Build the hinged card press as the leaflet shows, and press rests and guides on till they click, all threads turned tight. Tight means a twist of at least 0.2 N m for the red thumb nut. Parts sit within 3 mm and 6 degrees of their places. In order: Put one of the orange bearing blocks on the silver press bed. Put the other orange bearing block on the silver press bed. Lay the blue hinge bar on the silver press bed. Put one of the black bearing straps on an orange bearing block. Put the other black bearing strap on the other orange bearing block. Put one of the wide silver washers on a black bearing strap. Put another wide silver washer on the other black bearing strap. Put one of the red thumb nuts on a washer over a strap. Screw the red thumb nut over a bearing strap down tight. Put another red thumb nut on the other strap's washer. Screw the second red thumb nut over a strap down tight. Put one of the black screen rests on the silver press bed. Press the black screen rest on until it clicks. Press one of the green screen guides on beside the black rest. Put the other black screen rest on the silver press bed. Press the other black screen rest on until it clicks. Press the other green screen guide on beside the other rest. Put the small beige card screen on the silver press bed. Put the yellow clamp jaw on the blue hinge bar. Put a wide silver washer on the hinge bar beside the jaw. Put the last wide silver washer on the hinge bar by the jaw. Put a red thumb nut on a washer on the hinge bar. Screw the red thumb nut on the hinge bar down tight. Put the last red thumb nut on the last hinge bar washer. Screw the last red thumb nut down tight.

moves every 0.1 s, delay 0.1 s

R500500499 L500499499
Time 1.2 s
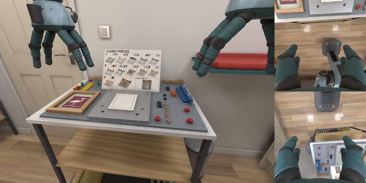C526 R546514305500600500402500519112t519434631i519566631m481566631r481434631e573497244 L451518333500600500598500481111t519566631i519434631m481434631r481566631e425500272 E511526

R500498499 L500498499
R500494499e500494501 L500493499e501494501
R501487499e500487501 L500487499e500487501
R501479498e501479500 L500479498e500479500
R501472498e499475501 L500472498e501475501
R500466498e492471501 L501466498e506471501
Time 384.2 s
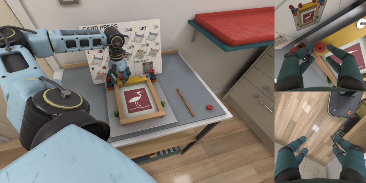C550 R608595222500600500423500563070t519457631i519543631m481543631r481457631e596551147 L479612366500600500600500493031t519524631i519476631m481476631r481524631e415545326 E546550

L511500503500422500500
L510500506500422500500
L508499508500422500500
L506499509500422500500
L504499510500422500500
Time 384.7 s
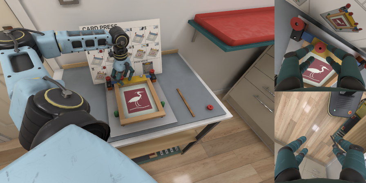C550 R608595222500600500423500563070t519457631i519543631m481543631r481457631e596551147 L483612367500600500564500577031t519524631i519476631m481476631r481524631e417548328 E546550

L502499511501422500500
L499500512500422500500
L496500511500422500500
L493500510500422500500
L492499509500422500500
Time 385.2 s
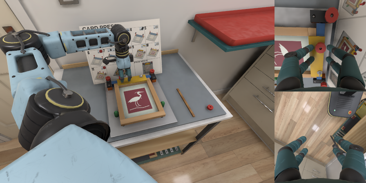C550 R608595222500600500423500563070t519457631i519543631m481543631r481457631e596551147 L483612372500600500464500593031t519524631i519476631m481476631r481524631e419550330 E546550

L490499507501422500500
L488499505500422500500
L487499502500422500500
L488499500500426500500e493496495
L491499499500446500500e495498496
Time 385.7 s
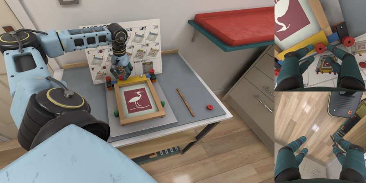C550 R608595222500600500423500563070t519457631i519543631m481543631r481457631e596551147 L479612375500600500400500504031t519524631i519476631m481476631r481524631e418548329 E546550

L495499498500469500500e497500498
Le498501499
L499500499
hold
hold
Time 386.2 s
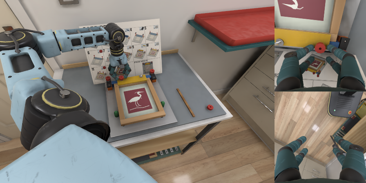C550 R608595222500600500423500563070t519457631i519543631m481543631r481457631e596551147 L477612375500600500406500467031t519524631i519476631m481476631r481524631e417548328 E546550

hold
L500499499501503500500t500494500i500506500m500506500r500495500
L501499499500508500500i500510500
L503499500500521500500t500494500i500505500m500506500r500495500
L505500500500535500500t500494500i500499500m500506500r500495500
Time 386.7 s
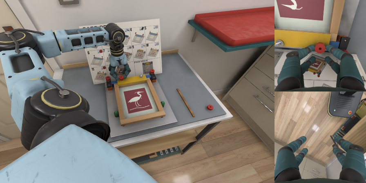C550 R608595222500600500423500563070t519457631i519543631m481543631r481457631e596551147 L478612375500600500404500471022t519519632i519481631m481481631r481520631e417549328 E546550

L508500499500552500500t500499500i500499500r500495500
L510500498501564500500t500494498i500509498m500507498r500493498
L511500496500572500500t500486494i500524491m500518492r500482492
L511499494500576500500t500478489i500534482m500528483r500472484
L510499492500577500500t499477489i500535481m500525484r500475485
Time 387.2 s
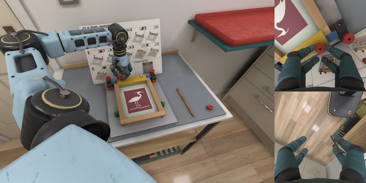C550 R608595222500600500423500563070t519457631i519543631m481543631r481457631e596551147 L481613374500600500411500545019t519517631i519482631m481494628r481507628e419550330 E546550

L508499489500578500500t499478489i500533481m500519488r500482488
L506499488500578500500i500534481r500481488
L503499487500578500500t500477489m500519488
L501499486500578500500i500534481
L498499486500578500500
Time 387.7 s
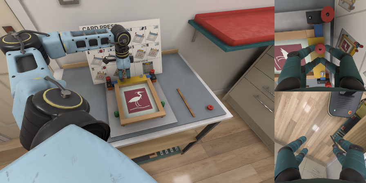C550 R608595222500600500423500563070t519457631i519543631m481543631r481457631e596551147 L484613370500600500506500600018t519517631i519482631m481495627r481506627e419550330 E546550

L495499486500578500500
L493499488500578500500
L491499489500578500500e492494493
L489499491500578500500e492495492
L488499493500577500500
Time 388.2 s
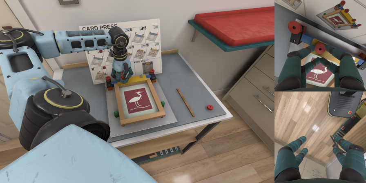C550 R608595222500600500423500563070t519457631i519543631m481543631r481457631e596551146 L481613366500600500585500553018t519517631i519482631m481495627r481506627e416547327 E546550

L487499496500577500500
L487499499500577500500
L487499501500578501500
L488499504500578501500
L489499506500578500500
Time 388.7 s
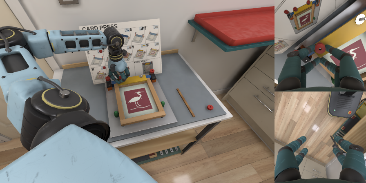C550 R608595222500600500423500563070t519457631i519543631m481543631r481457631e596551146 L477613366500600500588500452018t519517631i519482631m481495627r481506627e414545325 E546550

L491499508500578500500
L493499510500578500500
L495499511500578500500
L498499511500578500500
L501499511500578500500
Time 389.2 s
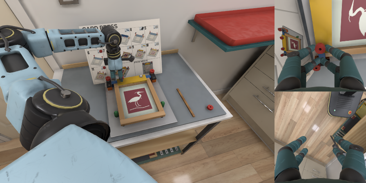C550 R608595222500600500423500563070t519457631i519543631m481543631r481457631e596551147 L474613370500600500501500400018t519517631i519482631m481495627r481506627e414545325 E546550

L504499510501574500500
L503499507501554500500
L502499504501532500500
hold
hold
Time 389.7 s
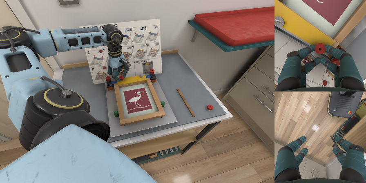C550 R608595222500600500423500563070t519457631i519543631m481543631r481457631e596551147 L476613373500600500431501428018t519517631i519482631m481495627r481506627e415546327 E546550

hold
hold
L499499499500497500500t500483492i500527486m500515491r500485491
L499499498500492500500t500494498i500510497m500505498r500495498
L497499496500479500500t500501500i500499500m500499500r500501500
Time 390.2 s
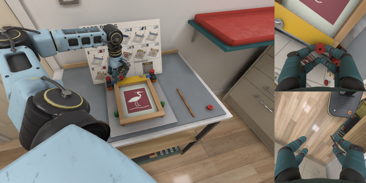C550 R608595222500600500423500563070t519457631i519543631m481543631r481457631e596551147 L476613373500600501431501428019t519517631i519482631m481495627r481506627e415546327 E546550

L496499494500465500500t500503500i500497500m500497500r500503500e495500496
L495499492500448500500t500505500i500495500m500495500r500505500
L496499489500435499500t500507500i500494499m500488502r500511502
L498500487500427499500t500504500i500496500m500487503r500512503
L500500487500424499500t500501500i500499500m500488503r500511503
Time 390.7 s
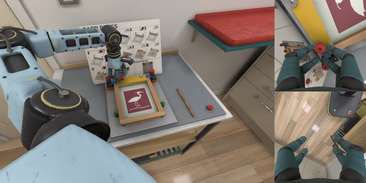C550 R608595222500600500423500563070t519457631i519543631m481543631r481457631e596551147 L474613371500600501481501402032t519524631i519476631m481487628r481514628e414546325 E546550

L502499487499423500500m500492502r500507502
L505499488499423500500r500505501
L507499490499422500500r500503501
L509499491500422500500
L510500493500422500500
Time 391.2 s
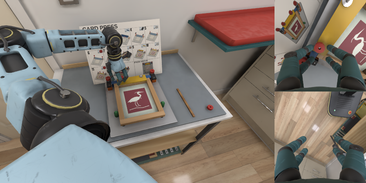C550 R608595222500600500423500563070t519457631i519543631m481543631r481457631e596551147 L476613367500600500576500435032t519524631i519476631m481477631r481523631e413545324 E546550

L512499496500422500500m500499500
L512499498500422500500
L512499501500422500500
L511500503501422500500
L510500506501422500500
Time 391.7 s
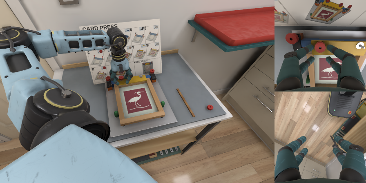C550 R608595222500600500423500563070t519457631i519543631m481543631r481457631e596551147 L481613366500600500594500534032t519524631i519476631m481476631r481524631e415546327 E546550

L508500508501422500500
L506499510500422499500
L504499511500422499500
L502499511500422500500
L499499511500422500500
